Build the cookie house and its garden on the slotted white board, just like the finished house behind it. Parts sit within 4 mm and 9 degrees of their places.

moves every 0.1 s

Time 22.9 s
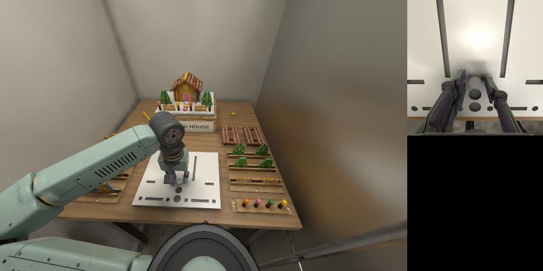C543 R480610315500600500600500496035e413562255 E500543

hold
R502494502
R506484506
R515481516500500500503
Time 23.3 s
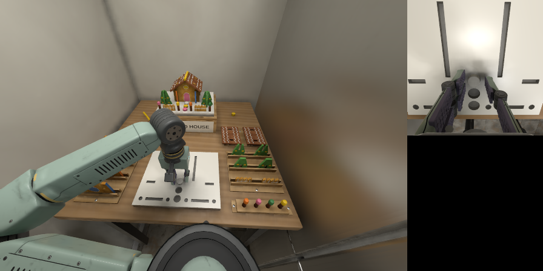C543 R481607316500600500600499496035e413560257 E500543

R527487529
R536494539
R539497542
R539498541
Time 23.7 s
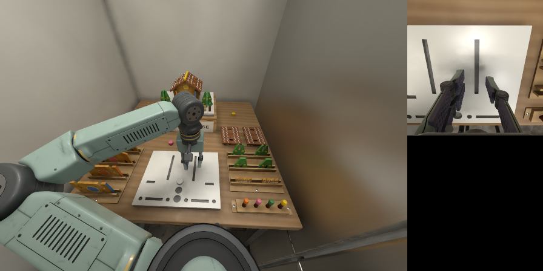C543 R492603328500600499600500496038e420553279 E500543

R538498541
R538498541501500500500
R538499541
R539499542
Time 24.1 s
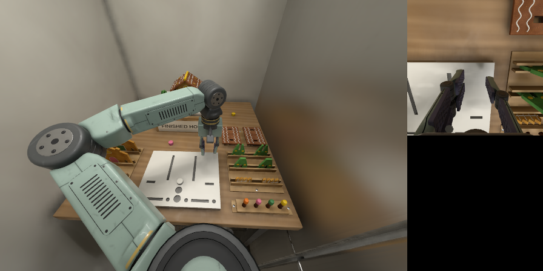C543 R510602347500600499600500496038e433550301 E500543

R539498542
R538498543
R536499544
R534499546
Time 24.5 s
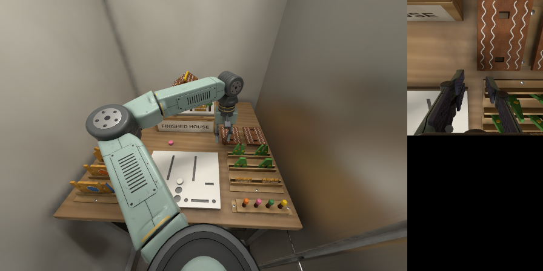C543 R524601362500600499600500496038e450549317 E500543

R531499546
R529499549
R525499550
R523499552
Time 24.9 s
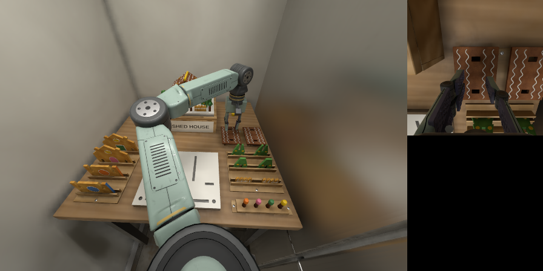C543 R538600385500600499600500496038e469550328 E500543

R520499554
R518500553
R515502549
R512505542
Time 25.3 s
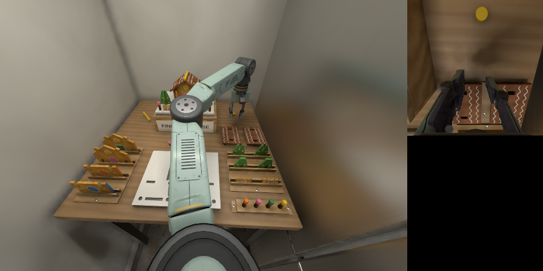C543 R546600406500600499600500496038e493553334 E500543

R509511534
R506516524
R502511513
R499504505
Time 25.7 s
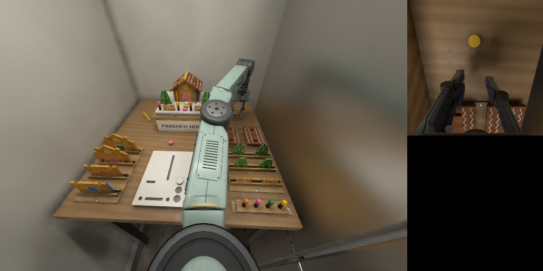C543 R550604415500600499600499496038e511557335 E500543

hold
hold
hold
hold
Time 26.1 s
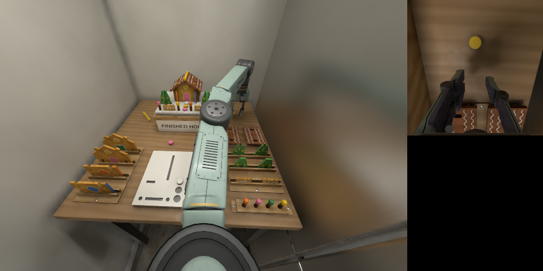C543 R549604416500600500600500496038e511557335 E500543

B507500500
B520500501
B534499501
B540499501
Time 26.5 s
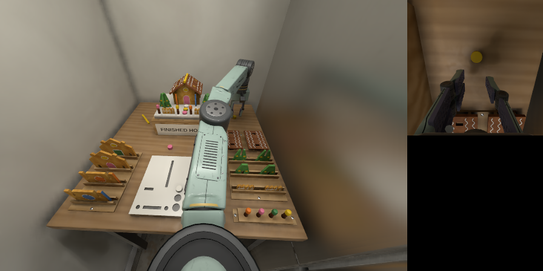C543 R549604416500600500600500496038e511557333 E500543

B535499501
B520499501
hold
hold
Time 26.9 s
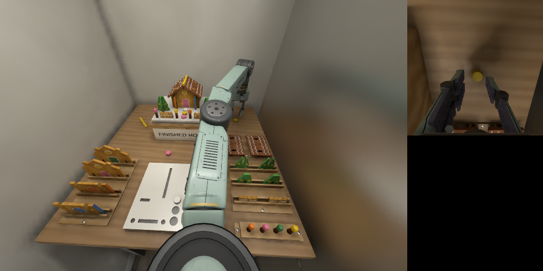C543 R549605416500600500600500496038e511557336 E500543

hold
hold
hold
hold
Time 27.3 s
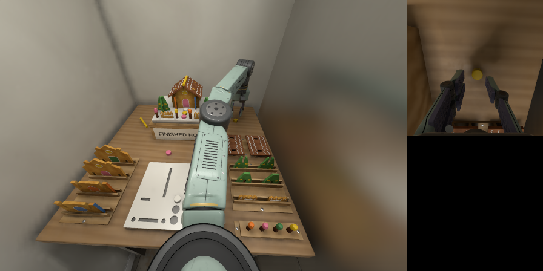C543 R549605416500600500600500496038e511557335 E500543

hold
hold
R502510500
R504519500
R503522500
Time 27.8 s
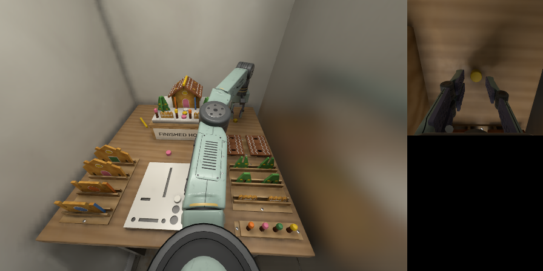C542 R550608416500600500600500496038e510559336 E500543

R501515500
R500508500
hold
hold
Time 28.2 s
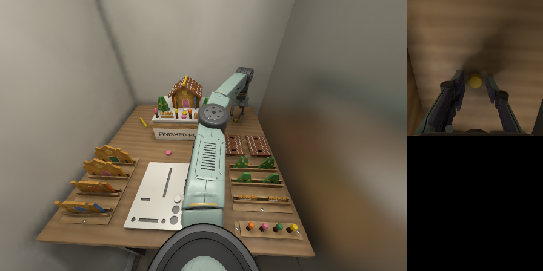C543 R550613416500600500600500496038e509561336 E500543

R500500500500500500476
hold
hold
hold
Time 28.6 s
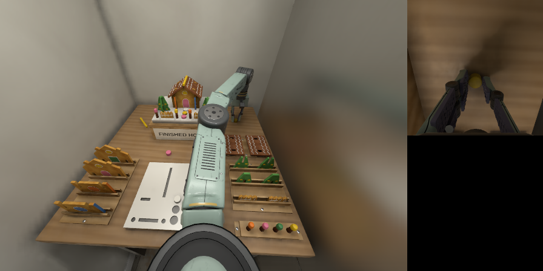C543 R550613416500600500600500496023e509561336 E500543

hold
hold
R500497499
R500487494
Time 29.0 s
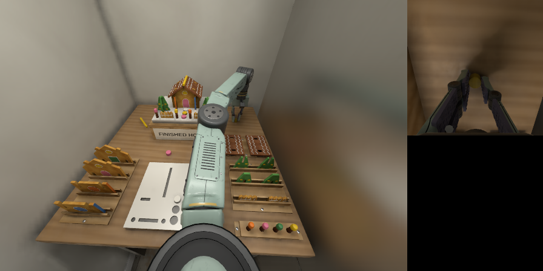C543 R550612416500600500600500496021e509560336 E500543

R500477487500500500504
R500476474
R500482461
R498489452
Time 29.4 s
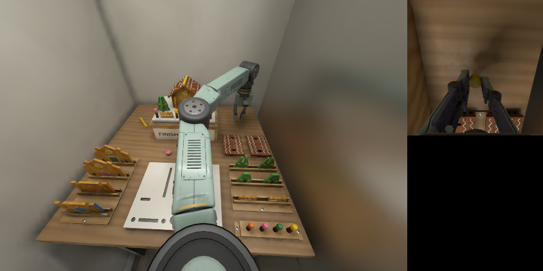C543 R550603404500600501600500496021e495555335 E500543

R497493445
R494495443
R488495444
R481494446
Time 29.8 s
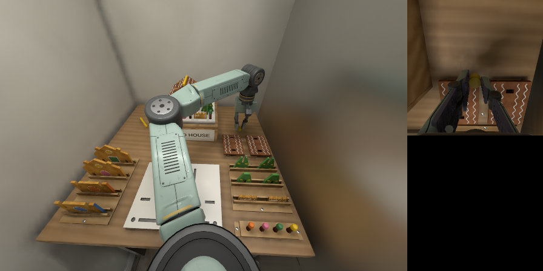C543 R547601381500600501600500496021e475550330 E500543

R474495448
R468495453
R463494459
R458494463
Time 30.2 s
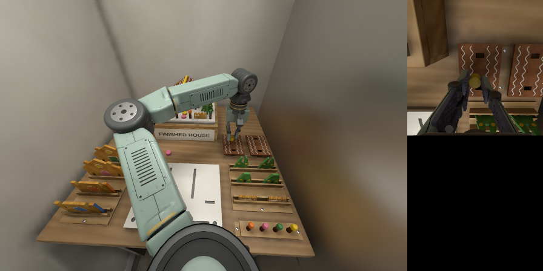C543 R533599361500600501600500496021e456548320 E500543

R455495466
R454495467
R452495467
R451494467
